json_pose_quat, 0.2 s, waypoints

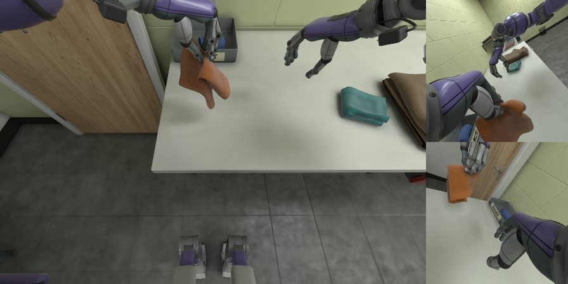R 542 -228 962, 6 6 -100, 70 71 9, 47, tips 15 16 124, 21 78 125, 4 78 125, -12 78 122. L 502 13 1023, 8 -23 -97, -33 91 -24, 3, tips 14 -33 124, 22 -51 126, 9 -51 126, -13 -47 121. Base. Head 0 62. Camera 163 0 1251, 47 0 -88, 0 -100 0
{"right": {"position": [0.542, -0.228, 0.962], "rotation": [0.019, 0.381, 0.924, 0.039], "gripper": 0.047, "thumb": [0.015, 0.016, 0.124], "index": [0.021, 0.078, 0.125], "middle": [0.004, 0.078, 0.125], "ring": [-0.012, 0.078, 0.122]}, "left": {"position": [0.502, 0.013, 1.023], "rotation": [0.020, -0.173, 0.977, -0.121], "gripper": 0.003, "thumb": [0.014, -0.033, 0.124], "index": [0.022, -0.051, 0.126], "middle": [0.009, -0.051, 0.126], "ring": [-0.013, -0.047, 0.121]}, "base": [0.000, 0.000, 0.000], "head": [0.002, 1.083]}

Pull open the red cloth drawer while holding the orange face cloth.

{"right": {"ring": [-0.012, 0.079, 0.121]}, "left": {"gripper": 0.000, "thumb": [0.020, -0.076, 0.103], "index": [0.018, -0.024, 0.112], "middle": [0.005, -0.039, 0.119]}, "base": [-0.002, -0.009, 0.000]}
